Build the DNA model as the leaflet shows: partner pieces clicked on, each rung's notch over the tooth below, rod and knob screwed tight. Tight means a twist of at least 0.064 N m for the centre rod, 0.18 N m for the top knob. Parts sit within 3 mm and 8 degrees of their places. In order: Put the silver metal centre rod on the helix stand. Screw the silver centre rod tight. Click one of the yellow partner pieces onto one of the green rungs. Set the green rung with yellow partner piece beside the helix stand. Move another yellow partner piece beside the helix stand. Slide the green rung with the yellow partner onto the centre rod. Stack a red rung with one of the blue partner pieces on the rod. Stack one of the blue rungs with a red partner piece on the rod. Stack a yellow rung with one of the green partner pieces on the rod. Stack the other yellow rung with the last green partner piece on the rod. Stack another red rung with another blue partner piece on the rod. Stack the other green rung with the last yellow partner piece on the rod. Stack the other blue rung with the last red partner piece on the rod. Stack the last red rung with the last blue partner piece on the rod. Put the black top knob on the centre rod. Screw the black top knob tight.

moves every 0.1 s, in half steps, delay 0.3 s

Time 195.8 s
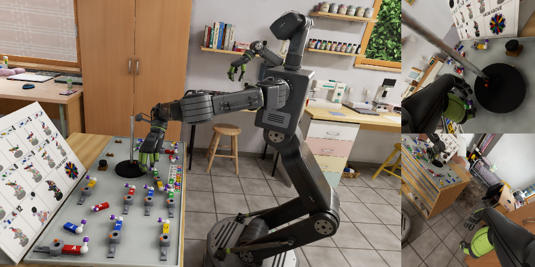C522 R564558635501600499405500469032t515523624i524570626m506570625r490540566l479539560e654540647 L466624468510599494533502594028t515475625i524432625m506431625r490460566l478461559e505551434

Lt500495500i500505500m500505500
Lt500495500i500505500m500505500
Lt500495500i500505500m500505500
Lt500494500i500505500m500505500
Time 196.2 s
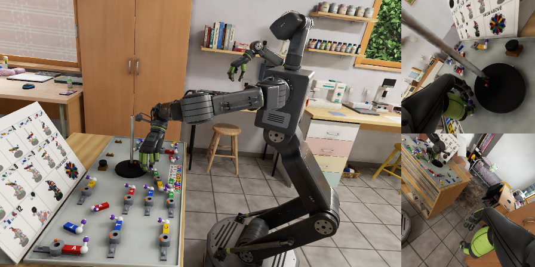C522 R564558635501600499405500469032t515523624i524570626m506570625r490540566l479539560e654540647 L466624468510599494533502594015t515468625i524438625m506438625r490460566l478461559e506551434

Lt500499500i500506500m501500500
Lt500496498i499502499m500502499
Lt500490496i499503498m500505497r500500499l501500499
Lt501484494i498504497m499508496r500500497l501500497
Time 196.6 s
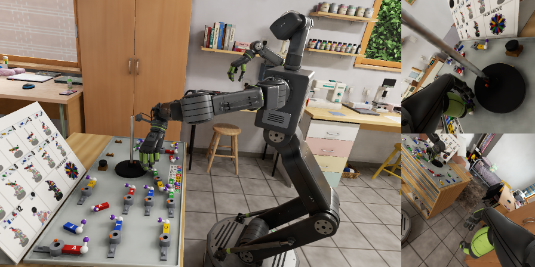C522 R564558635501600499405500469032t515523624i524570626m506570625r490540566l479539560e654540647 L466624468510599494533502594007t515465625i524443626m506442626r490460566l478461559e506551434

Lt501486496i499505498m500507497
Lr500500497
R497494489507492504500 L502484499m500508497r500500497l501500498
R486488472520478509500 L502460499500502502500l501500498
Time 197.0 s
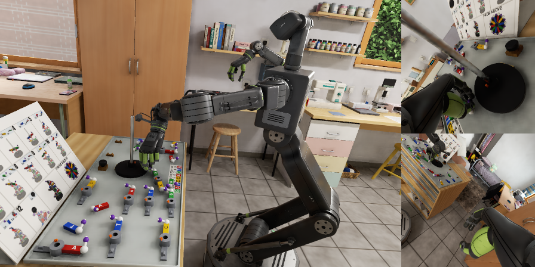C522 R564558635501600499405500469032t515523624i524570626m506570625r490540566l479539560e654540647 L466624468510599494533502594005t515463624i524445625m506442625r490460565l479461558e506551434

R473480452534464514500 L495442519502512507500m499509496r500500497l500500498
R462472435540456520500 L488434559508526516500r500500497l500500498
R458468428542450529500 L482432588513538524500t500488495m499510495l500500498e487476517
R458470428543446535500 L478434604516546527500t500487496i499504499r500499497l500499498
